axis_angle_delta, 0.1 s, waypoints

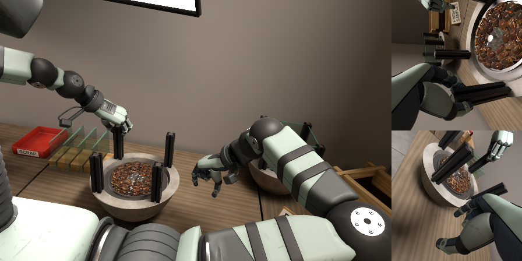R 394 -283 1018, 0 0 -100, 52 86 0, 30, tips 13 10 105, 12 69 105, 5 36 62, -8 34 55. L 534 -3 1066, 50 0 -87, -1 100 -1, 19, tips 13 -21 105, 20 -52 105, 6 -53 105, -8 -36 47. Base. Camera -181 -263 1490, 88 4 -47, 10 -99 11

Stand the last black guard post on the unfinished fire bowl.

right position: 0.0 0.1 0.0; rotation: 0.01 0.00 -1.00 6.3; thumb: 0.0 0.0 0.0; index: 0.0 0.0 0.0; middle: 0.0 0.0 -0.1; ring: 0.0 0.0 -0.1
left position: 0.0 0.0 0.0; gripper: 0.4; thumb: 0.1 -0.4 -0.1; index: 0.0 0.2 0.0; middle: 0.0 0.2 -0.1; ring: 0.0 0.1 0.1
base: 0.0 0.0 0.0
